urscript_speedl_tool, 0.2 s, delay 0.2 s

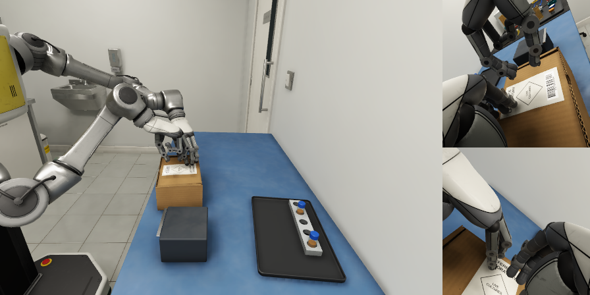R -144 339 688, 11 99 2, 98 -11 17, 23, tips 15 31 134, 25 70 135, 7 70 135, -11 43 71. L -130 386 783, 8 99 -11, -51 14 85, 104, tips 9 10 133, 25 -112 135, 7 -114 135, -11 -113 131. Base. Camera 480, 2 40 92, 100 -4 0

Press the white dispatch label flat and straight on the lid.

speedl(in_tool([-0.010, 0.074, 0.062, 0.43, -0.01, 0.03]), a=5) # right
rq_move(197) # right
set_thumb([0.000, 0.000, 0.000]) # right
set_index([0.000, 0.000, 0.000]) # right
set_middle([0.000, 0.000, 0.000]) # right
set_ring([0.000, 0.000, 0.000]) # right
speedl(in_tool([0.000, 0.000, 0.000, 0.00, 0.00, 0.00]), a=5) # left
rq_move(29) # left
set_thumb([0.000, 0.000, 0.000]) # left
set_index([0.000, 0.000, 0.000]) # left
set_middle([0.000, 0.000, 0.000]) # left
set_ring([0.000, 0.000, 0.000]) # left
set_base([0.000, 0.000, 0.00])
